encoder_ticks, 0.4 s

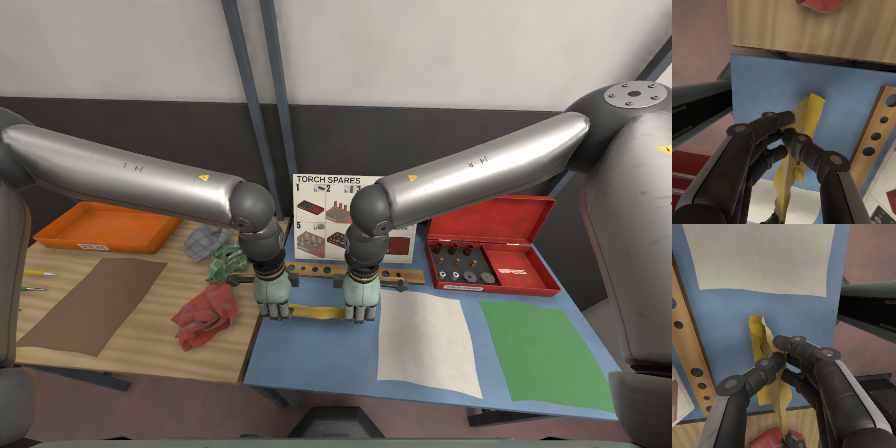R joints 110 18 -113 124 -64 13 15, 367 -51 143, -11 1 -99, -99 3 11, 0, tips 0 -8 145, 23 -3 144, 0 9 148, -23 1 145. L joints 111 31 -116 129 -68 10 2, 376 134 139, -10 1 -100, 99 -4 -10, 0, tips 0 7 145, 23 2 145, 0 -9 148, -23 -1 145. Torso joints 792. Base. Head 0 45. Camera 137 0 671, 70 0 -71, 0 -100 0
3301,2256,762,3457,1318,2193,2219,0,0,-8,145,23,-3,144,0,9,148,-23,1,145,3310,2404,725,3512,1279,2163,2068,0,0,7,145,23,2,145,0,-9,148,-23,-1,145,792,0,0,2048,2048,2560

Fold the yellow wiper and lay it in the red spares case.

3329,2267,808,3476,1301,2267,2264,0,0,0,142,23,-3,145,0,1,145,-23,0,144,3350,2420,757,3525,1251,2255,2059,0,0,-1,141,23,2,145,0,0,144,-23,0,144,792,0,0,2048,2048,2560
